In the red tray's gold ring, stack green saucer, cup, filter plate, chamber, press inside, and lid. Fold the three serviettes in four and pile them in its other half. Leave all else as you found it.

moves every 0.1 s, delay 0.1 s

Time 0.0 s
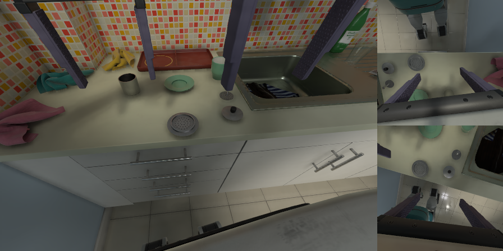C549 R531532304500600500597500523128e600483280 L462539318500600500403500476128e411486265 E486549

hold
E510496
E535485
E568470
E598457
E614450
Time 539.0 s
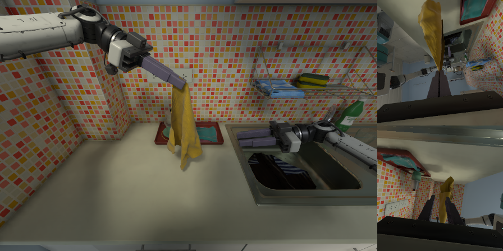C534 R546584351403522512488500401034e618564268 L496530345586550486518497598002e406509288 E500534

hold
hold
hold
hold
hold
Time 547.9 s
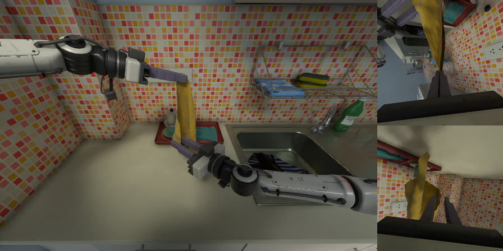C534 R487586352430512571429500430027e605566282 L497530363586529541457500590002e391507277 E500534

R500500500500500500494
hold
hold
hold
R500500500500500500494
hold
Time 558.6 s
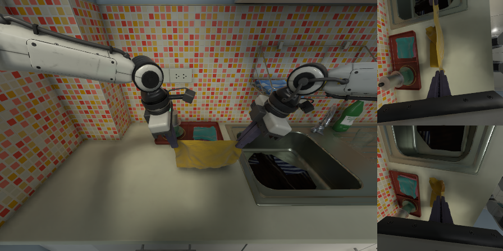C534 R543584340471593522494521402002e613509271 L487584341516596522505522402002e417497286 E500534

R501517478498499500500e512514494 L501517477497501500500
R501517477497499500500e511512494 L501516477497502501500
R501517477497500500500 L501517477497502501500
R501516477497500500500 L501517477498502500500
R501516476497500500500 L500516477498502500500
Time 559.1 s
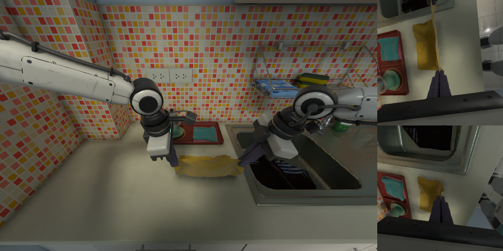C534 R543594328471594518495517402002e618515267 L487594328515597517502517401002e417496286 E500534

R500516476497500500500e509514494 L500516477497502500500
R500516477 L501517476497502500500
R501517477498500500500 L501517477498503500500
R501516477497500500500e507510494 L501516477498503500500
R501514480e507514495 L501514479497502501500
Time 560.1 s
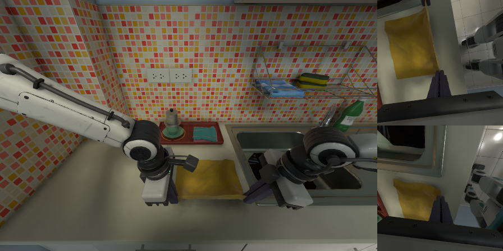C534 R544609307471595512494510401002e626526260 L488609307516598509495509401002e419498287 E500534

hold
hold
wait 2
E500509
E500531
E500554
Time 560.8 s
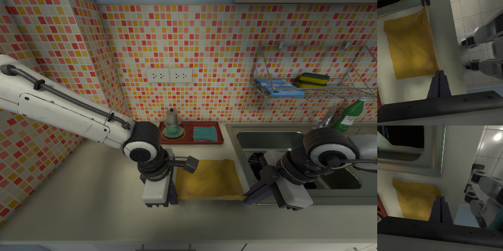C535 R544609306471595511494510401002e626526260 L488609307516598508495509401002e419497287 E500535

E500563
E500549
hold
hold
hold
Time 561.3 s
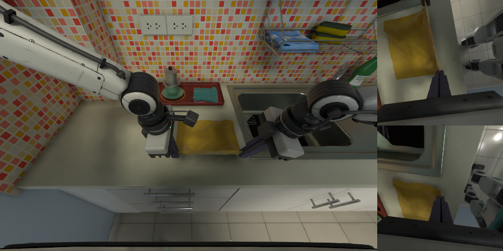C550 R544604309471595511494510401002e626521263 L488604309516598509495509401002e419493290 E500550

hold
hold
hold
R500498503499500500500 L500498503
R500496506 L500497506499499500500
R500494510498500500500 L500495511498498500500
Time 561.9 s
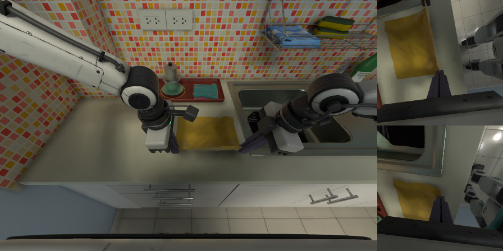C550 R544603310470595511494510401002e626521264 L488603310516598508495509401002e419493290 E500550

R500493514497500500500 L500492515497497500500
R500491519497500500500 L500490519497497500500
R500489521496500500500 L500490521496497500500
R501490522496500499500 L500490522496496500500
R501492522496500499500 L500492523496496500500e503507505
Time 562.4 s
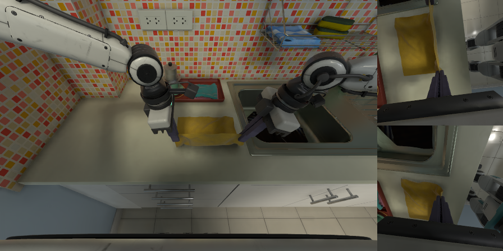C550 R544598319471595505494503400002e622519269 L488599320515599503501503400002e416496292 E500550

R500495522496500500500 L501495524496497500500e506508507
R500498523496500501500 L501499523496498500500
R500503524496500500500 L501502524496499500500
R500505524496500500500 L501505524496500500500
R501507523496500500500 L501507524496500500500
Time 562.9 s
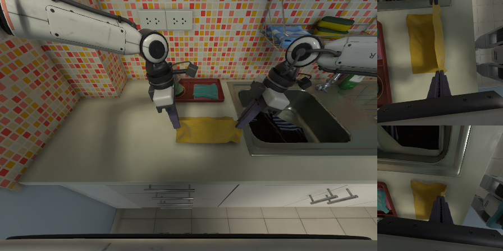C550 R544598332471596496495495400002e614518279 L488597333515599495505494400002e419503296 E500550

R502509522495500500500 L501509523495500500500
R501511521495500500500e480507519 L501511521495500500500
R500514519495500500500e479506518 L500514519495500500500
R501517516495500499500e479511518 L500517517495500500500
R501519514494500499500 L501519515494500500500
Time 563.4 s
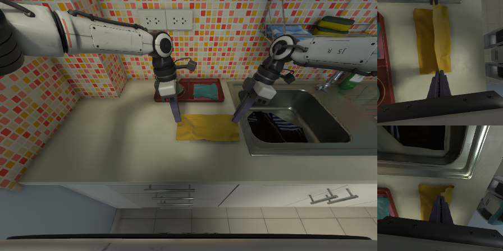C550 R545604344470595487495484401002e604522289 L489604345515598485505484401002e428515303 E500550

R500518512495500500500 L501518513495500500500
R500515510496500500500 L501515511496500500500
R500510507497501500500 L500511507497500500500e511521502
R500506505 L500507504
R500503502499500500500 L500503502
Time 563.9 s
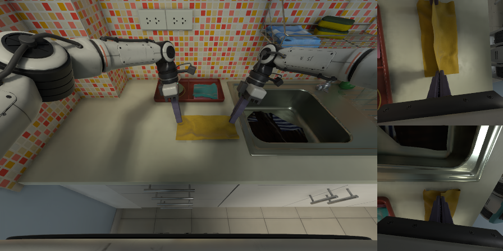C550 R545612349470593479494476403002e594530296 L489612350515596476505475403002e437529306 E500550

L500500501500500500500
hold
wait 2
R500500500500500500518 L500500500500500500518
hold
hold
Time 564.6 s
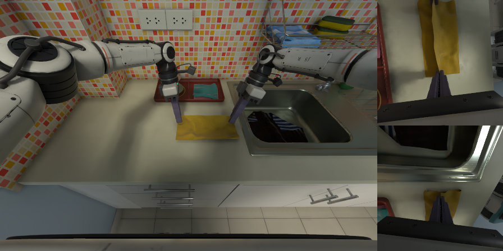C550 R545612349471593478495476403002e593530297 L489612351515596476504475403002e438530306 E500550

hold
hold
hold
hold
R500500502 L500500502
R500499506 L500500505
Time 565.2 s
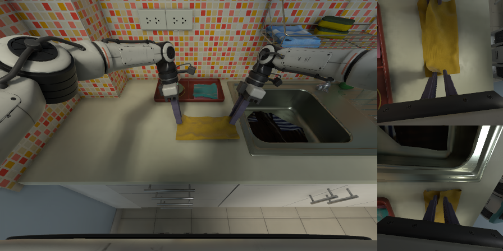C550 R545612349471593478495475403020e593530297 L489612351515596476505475403020e438530306 E500550

R500499506 L500500505
hold
hold
L500499500
R500497504 L500496504
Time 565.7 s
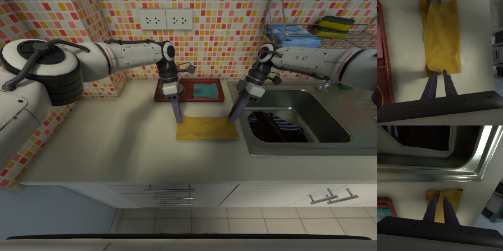C550 R545612351470593478495475403020e591531298 L489612352515596476504475403020e440531306 E500550

R500492508501500500500 L500491508501500500500
R500483512503500500500 L501484511502500500500
R501476514504500501500 L501477513504500500500
R504475510505500503500 L506476508505500500500
R508478505506500506520 L511479502506500499520
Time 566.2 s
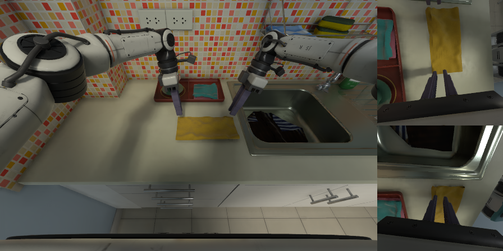C550 R546603357469594482495480402020e590529298 L490604357516597480505480402020e443529306 E500550

R514484501506500511500 L518485495506501499500e492478497
R518489497506501514500 L523492489506501499500
R520493495506501515500 L526496486506501498500
R519493495506500516500 L526497486505501498500
R520493494506500516500 L526497486505501498500
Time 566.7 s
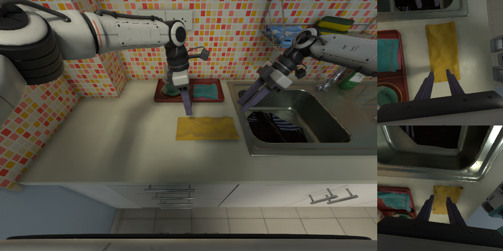C550 R554596356449586494497491400040e605529289 L501598353518598492502491400040e439519304 E500550

R520494494505501516500 L528498485505502498500
R519496493504501516500 L528499485505502498500
R517498493504500516500 L529501484504501499500e512491497
R514501493503500516500 L529504484e518495497
R511504493501500516500 L530507484e521501498
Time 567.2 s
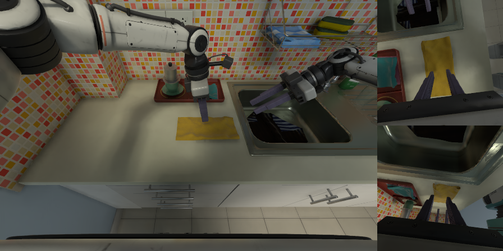C550 R564594352425566502498500400040e618537278 L517598344520598500500500400040e442514303 E500550

R509506492500500517500 L531509483500500499500e523503499
R509506492500500517500 L531510483
R510506492500500515500 L530509484
R509506494500500514500 L527508485
R506504495500500511500 L520506489
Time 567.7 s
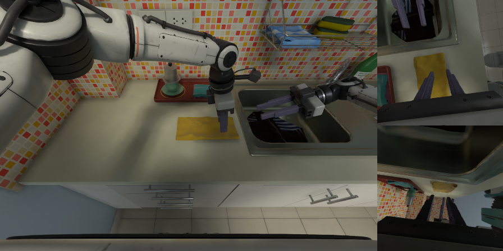C550 R570597348409540502498500400040e619548275 L533603335520598500500500400040e455516302 E500550

R503503497500500507500 L513504493
R501501498 L506501497
L502500499
hold
hold
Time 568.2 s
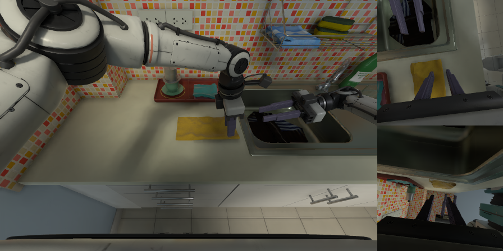C550 R571598346405532502497500400040e617552276 L538604332521598500500500400040e460517301 E500550

hold
L500504500500500500496
L500509500
L501514501
L502518501
L502519501
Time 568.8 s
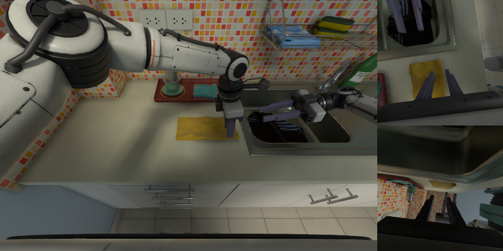C550 R571598346405532502497500400040e617552276 L539608332521598500500500400036e460519301 E500550

L501516501e505507500
L501513500
L501509500
L500507500
L500505500
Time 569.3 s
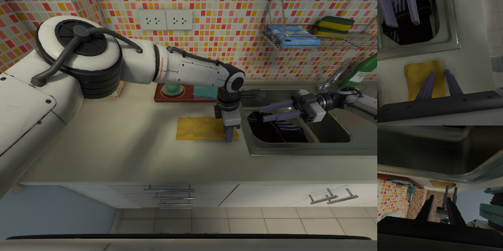C550 R571598346405532502497500400040e617552276 L539616332521598500500500400036e462524301 E500550

hold
hold
hold
L499500500500500500495
hold
hold
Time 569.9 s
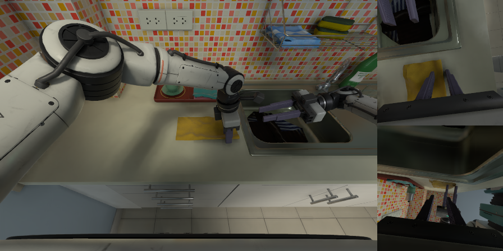C550 R571598346405532502497500400040e617552276 L539617332521598500500500400036e462525301 E500550

hold
hold
L500500500500500500496
L500500501
L500500503500500500495
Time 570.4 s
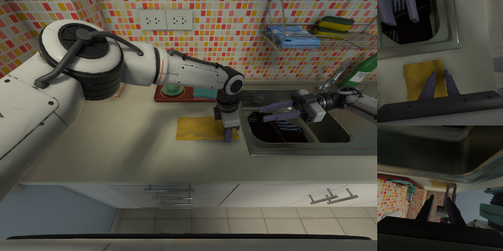C550 R571598346405532502497500400040e617552276 L539617332521598500500500400027e462525301 E500550

L501500504
L501500505500500500495
L500500505
L500500505500500500495
L500500505
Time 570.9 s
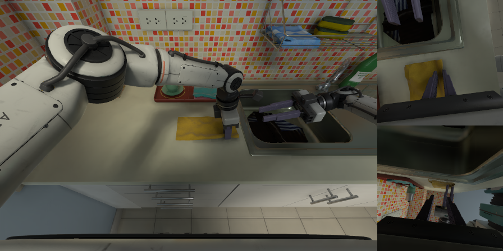C550 R571598346405532502497500400040e617552276 L539617335521598500500500400012e463526301 E500550

L500500503500500500497
L500500502
L500500501500500500497
hold
L500501500500500500497
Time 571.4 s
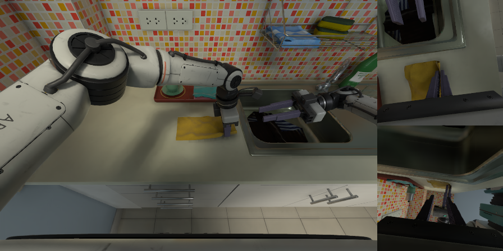C550 R571598346405532502497500400040e617552276 L539617336520598499500499400005e464527301 E500550

hold
hold
hold
L500498501
L500495501501500500505
L500490502502500500500
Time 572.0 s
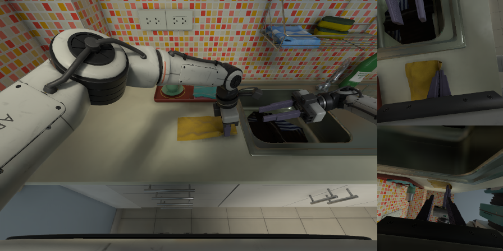C550 R571598346405532502497500400040e617552276 L539616336521598500500500400002e463527301 E500550

L499486503502500500500
L499483505502500500500
L499481507503500500500
L499481508
L498482509502500500500e500488497
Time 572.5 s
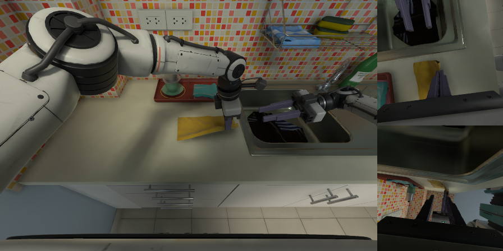C550 R571598346405532502497500400040e617552276 L539608339521598504500505400002e462522301 E500550

L498483511503500500500
L499483511503500500500
L499484511502500500500
L499487509
L499491506501500500500
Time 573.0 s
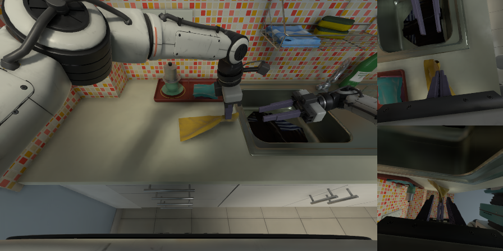C550 R571598346405532502497500400040e617552276 L538598345521597508500508400002e462517300 E500550

L499495504
L499498503501500500500
L500499501
hold
hold
hold
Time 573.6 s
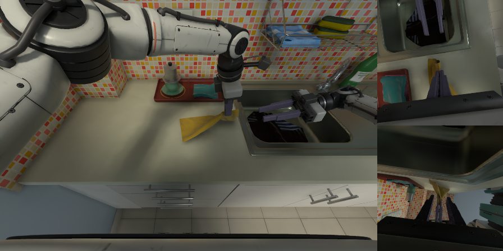C550 R571598346405532502497500400040e617552276 L538596346521597510500510400002e462516300 E500550

R496502501501500501500e499498500
R490503501503501503500
R482506501505502504500
R476509501506504505500
R474509501506504506500
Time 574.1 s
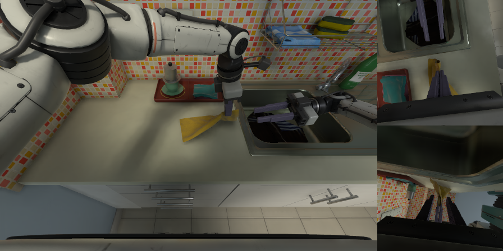C550 R565600347404528506495505400040e618553275 L538596346521597509500510400002e462516300 E500550

R474508502506503505500
R475507502505502504500
R478506502
R480505502501501501500
R481504503
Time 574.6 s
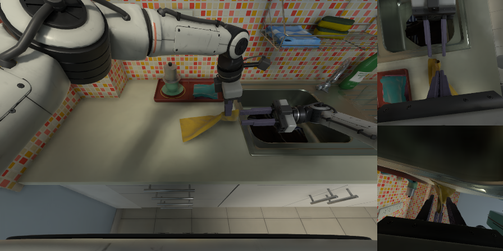C550 R552604348403520512490513401040e618558272 L538596346521597509500510400002e462516300 E500550

R483503502
R485503502
R488502502
R492501501
R496501500
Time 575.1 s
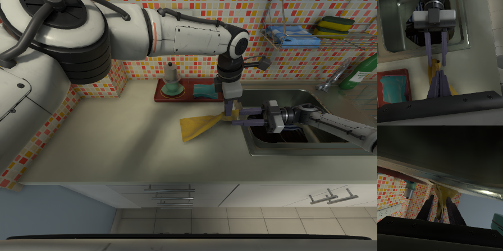C550 R544606349403519513490513401040e617560273 L538596346521597509500510400002e462516300 E500550

hold
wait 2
R500500500500500500494
hold
hold
R500500500500500500494
